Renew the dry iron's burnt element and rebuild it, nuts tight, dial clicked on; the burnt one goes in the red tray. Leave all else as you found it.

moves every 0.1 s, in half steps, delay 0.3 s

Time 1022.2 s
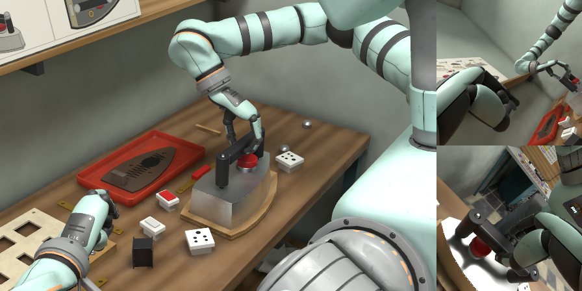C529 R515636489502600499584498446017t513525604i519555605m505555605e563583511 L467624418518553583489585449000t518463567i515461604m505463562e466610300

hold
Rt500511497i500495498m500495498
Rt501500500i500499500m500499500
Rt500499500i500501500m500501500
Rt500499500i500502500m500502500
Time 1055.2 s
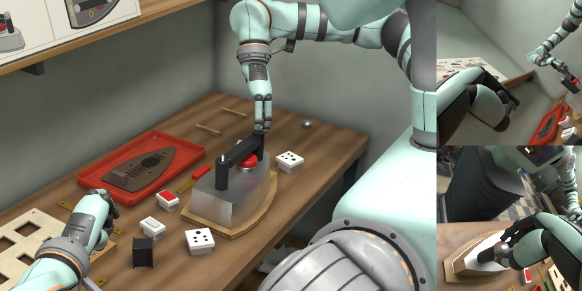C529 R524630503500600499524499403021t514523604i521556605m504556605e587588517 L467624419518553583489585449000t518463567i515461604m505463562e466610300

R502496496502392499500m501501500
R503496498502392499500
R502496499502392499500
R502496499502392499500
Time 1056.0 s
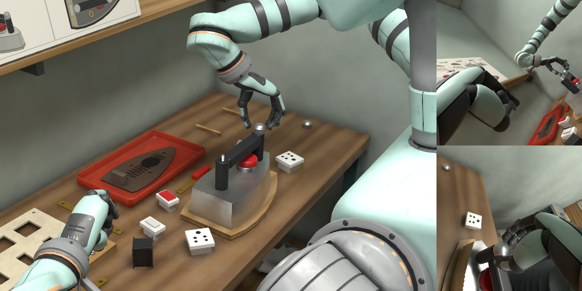C529 R524630502500600499595500530029t513519604i520560605m505560605e569565509 L467624418518553583489585449000t518463567i515461604m505463562e466610300

R502498499501394502500
R503498501501394502500
R503496501500394500500
R504496500498394501500
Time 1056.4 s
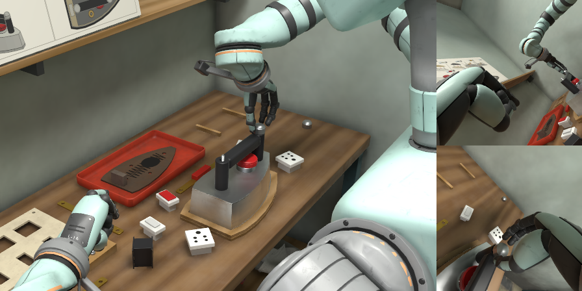C529 R523630502500600500544500590029t513519604i520560605m505560605e577559509 L467624418518553583489585449000t518463567i515461604m505463562e466610300

R503498498498394501500
R503498501499394503500
R503496501498394501500
R503498501498396501500
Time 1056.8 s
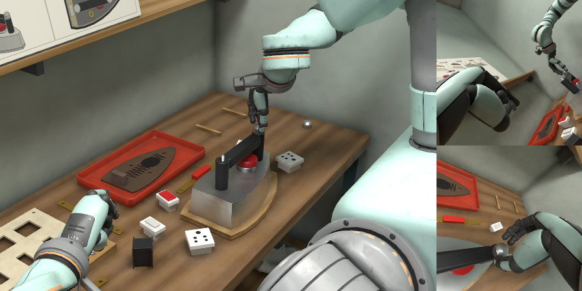C529 R524630502501600500464500593029t513519604i520560605m505560605e596561511 L467624418518553583489585449000t518463567i515461604m505463562e466610300

R503504501497396502500
R503508501497402502500
R500504504498440504500
R500500504498480504500
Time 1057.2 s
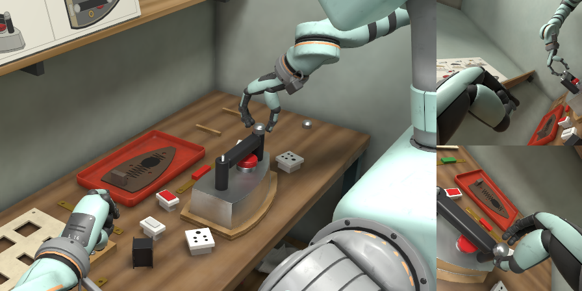C529 R524631502502600500408501538029t513519604i520560605m505560605e615567509 L467624418518553583489585449000t518463567i515461604m505463562e466610300

hold
hold
R502496499t500502500i500498500m500498500
R500496500500506500500t500504500i500496500m500495500
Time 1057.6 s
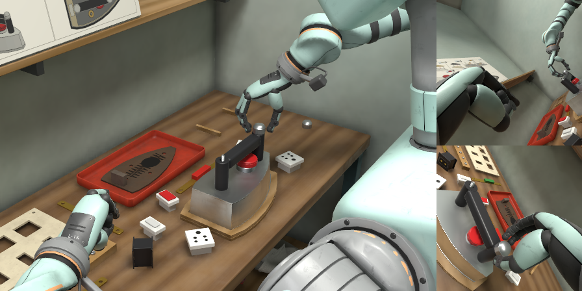C529 R524632502500600500401500512029t513519604i520560605m505560605e618568509 L467624419518553583489585449000t518463567i515461604m505463562e466610300

R500496500500510500500i500496500
R502496499500514500500t500504500i500496500m500495500
R502496499500526500500t500499500i500496500m500495500
R501498497500544500500i500496500
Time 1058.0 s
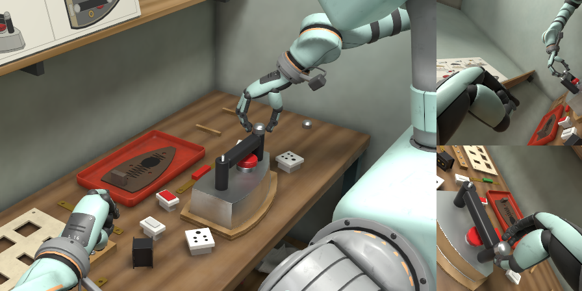C529 R524631502500600500401500516023t513521604i520557605m505556605e618568509 L467624419518553583489585449000t518463567i515461604m505463562e466610300

R501498497501574497500t500503500i500499500m500499500e460488511
R502498499501600497500t501511498i499498499m500497498
R502498499500612500500t501516496i499495498m499494497e403474511
R502498499503616501500t502515495i499494498
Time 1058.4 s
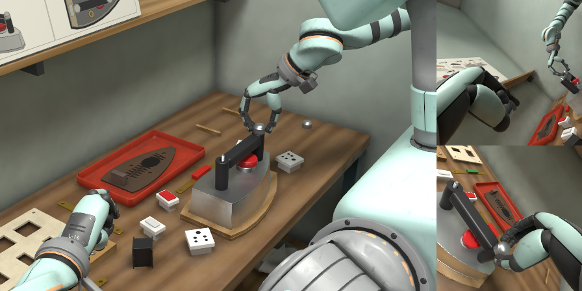C529 R524631502501600499413501549020t513521604i520554605m505554606e614567510 L467624419518553583489585449000t518463567i515461604m505463562e466610300

R500496500503616498500t503516495i499493498m500493497
R499496498502616499500i499493498m500494498
R500496500502616499500
R500496500501616497500t504515496
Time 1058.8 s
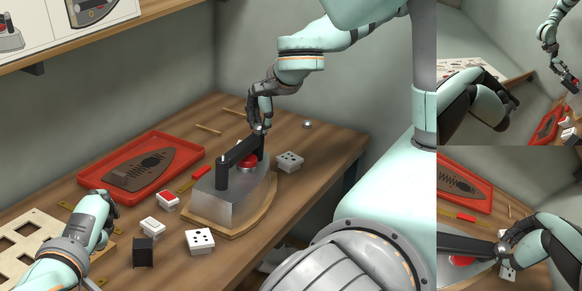C529 R524632502500600499480501598016t511524604i520553605m505552604e592562511 L467624418518553583489585449000t518463567i515461604m505463562e466610300

R500496500501614497500
R500496500501614497500
R500498500500616500500
R500498500500614500500t506515495
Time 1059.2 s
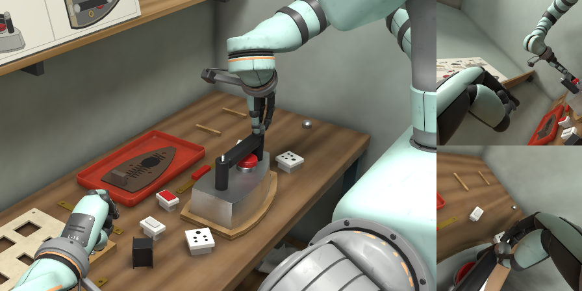C529 R524632502500600500562500578016t510524604i520553605m505552605e574562509 L467624418518553583489585449000t518463567i515461604m505463562e466610300

R501496502499614498500
R501498502498616501500
R503498501498616501500
R503498501498614501500
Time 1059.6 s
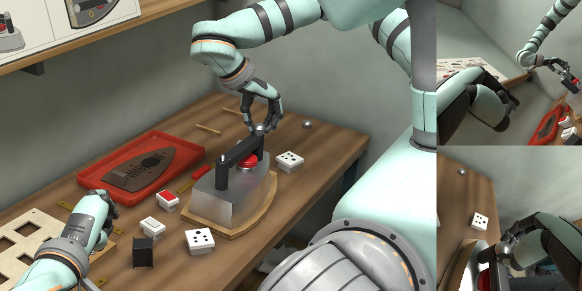C529 R524632502500600500600500503015t511525604i520554605m505553605e569569510 L467624418518553583489585449000t518463567i515461604m505463562e466610300

R503498501498614501500
R504496502498616501500t503513496i498491497
R504498502498616501500
R506498501498616501500
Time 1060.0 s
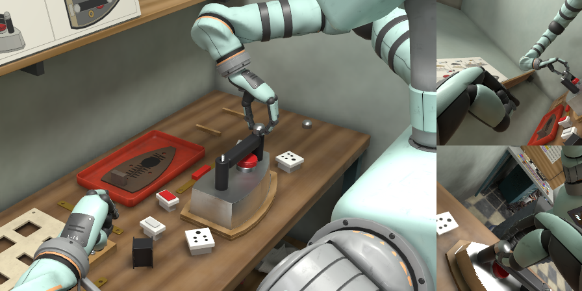C529 R523632502500600501567500426015t513525604i520554605m505552605e577582515 L467624418518553583489585449000t518463567i515461604m505463562e466610300

R504496500498616501500
R503496501498608501500
R504496500497568502500
R503496498
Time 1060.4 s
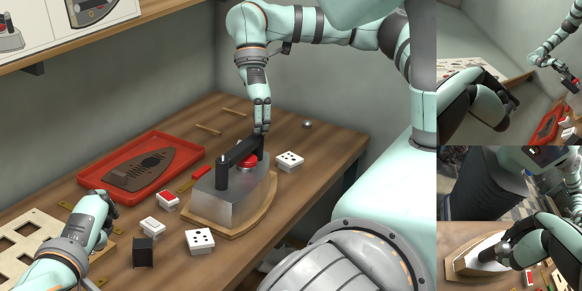C529 R523632502501600501487501401015t513525604i519554605m505552605e595591517 L467624418518553583489585449000t518463567i515461604m505463562e466610300

hold
hold
R503494498501484502500t502511497i499494498m500496498
R503492498501464502500t501504499i500498499m500499499
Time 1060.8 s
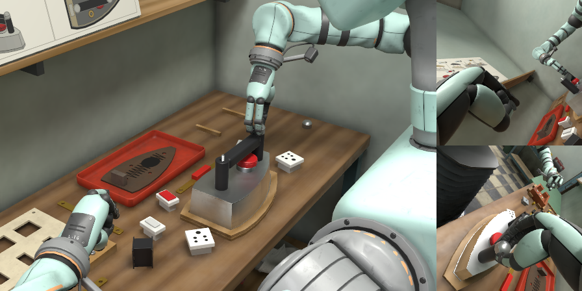C529 R523632502501600499458500409015t513525604i519554605m505552605e603591517 L467624419518553583489585449000t518463567i515461604m505463562e466610300

R503488498500434500500t500499500i500501500m500501500
R503486498500406500500t500499500i500501500m500501500
R502488499500396500500t500498500i500501500m500501500
R501492497500394500500t500498500i500502500m500501500
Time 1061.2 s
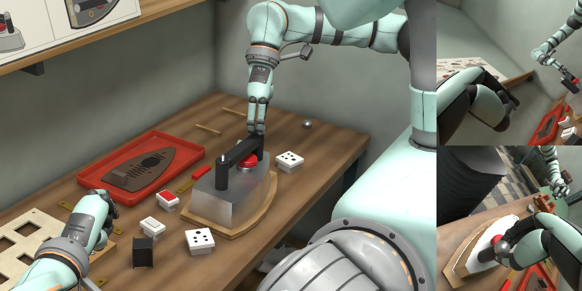C529 R524631502500600500485500401018t513524604i520555605m505553605e596591517 L467624419518553583489585449000t518463567i515461604m505463562e466610300

R501496497500392500500t500496500i500503500m500503499
R502496499502392499500i500502500
R502496499503392501500m500504500
R502496499501392502500i500501500
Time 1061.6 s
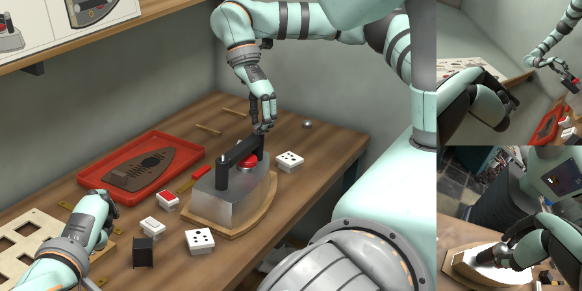C529 R524630502500600499561499420022t513522604i520557605m505555605e579584516 L467624419518553583489585449000t518463567i515461604m505463562e466610300

R502496499500392500500t500499500
R502498499502392499500i500501500m501501500
R503498501503392501500
R503496498501394502500
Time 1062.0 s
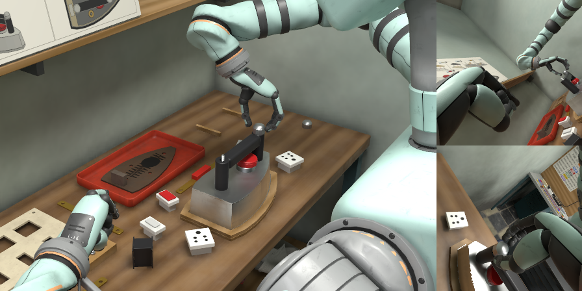C529 R524630502500600499599500489027t513519604i519559605m505559605e570570511 L467624418518553583489585449000t518463567i515461604m505463562e466610300

R503496498500394500500i500501500
R503498501500394500500
R503498501500394500500
R503498501498394501500
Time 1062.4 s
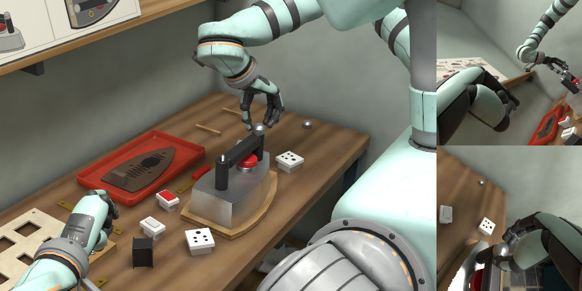C529 R524630502500600500576500565028t513519604i519559605m506560605e571562508 L467624418518553583489585449000t518463567i515461604m505463562e466610300

R502496499498394501500
R503496498499396503500
R504496500499394503500
R503498501498394501500
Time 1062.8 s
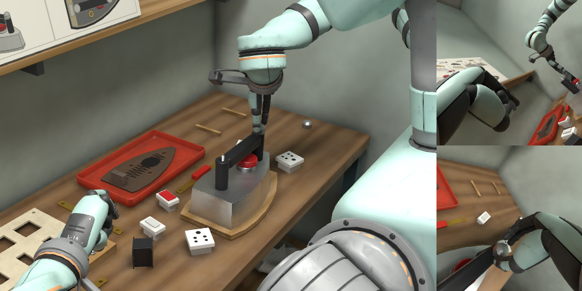C529 R523630502501600500504500600028t513519604i519560605m506560605e585559510 L467624418518553583489585449000t518463567i515461604m505463562e466610300

R503498501498394501500
R503498501498394501500
R503504501497394502500
R501508502497402502500
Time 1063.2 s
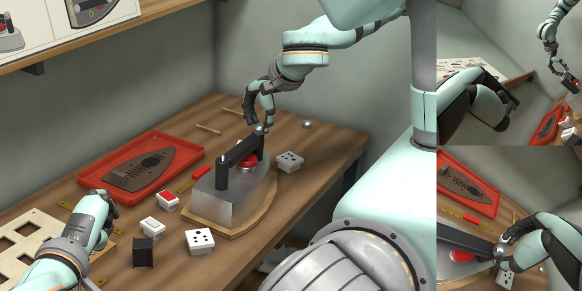C529 R524630502501600500430501571028t513519604i519560605m506560605e607564511 L467624418518553583489585449000t518463567i515461604m505463562e466610300

R500504504498440504500
hold
hold
hold
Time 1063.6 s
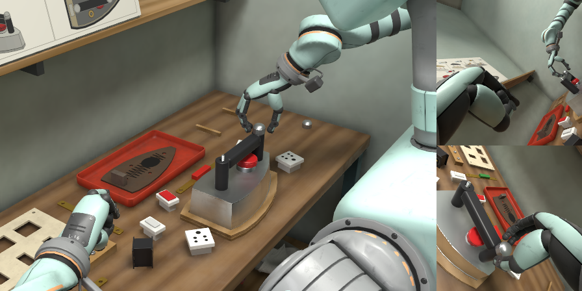C529 R524632502501600501401501513028t513519604i519560605m506560605e617568509 L467624419518553583489585449000t518463567i515461604m505463562e466610300

Rt500502500i501498500m500498500
R500496500498504501500t500504500i501496500m500496500
R500496500500510500500m500496500
R502496499500516500500t500504500i500496500m500496500
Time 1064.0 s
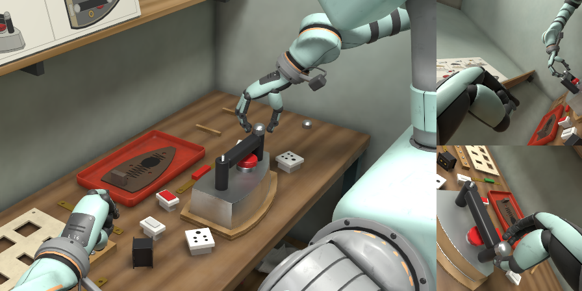C529 R524632502500600500401500512028t513519604i520560605m506559605e618568509 L467624418518553583489585449000t518463567i515461604m505463562e466610300

R502496499500528500500t500499500i500496500m500496500
R502498499500544500500t500498500i500496500m500496500
R502498499500574500500t500501500i500501500m499500500
R501498497502600499500t501507499i499499499m500499499e429480514
